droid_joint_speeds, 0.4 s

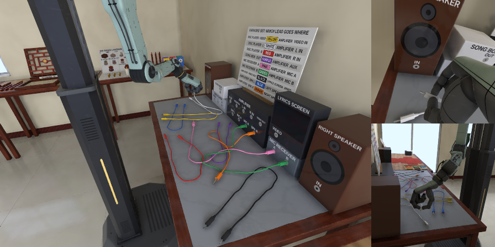R joints -49 6 83 -35 -70 92, 506 329 861, 15 26 -95, 86 -52 -1, 0, tips 23 42 128, 25 66 130, 8 54 75, -14 52 67. Torso joints 803. Base. Camera 15 -816 1310, 29 82 -49, 93 -37 -6

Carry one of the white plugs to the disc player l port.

[0.10, 0.08, -0.01, -0.09, -0.62, 0.74, 1.00, 0.001, 0.003, -0.001, 0.000, 0.000, 0.000, 0.000, 0.000, 0.000, 0.000, 0.000, 0.000, 0.000, 0.000, 0.000, 0.000]
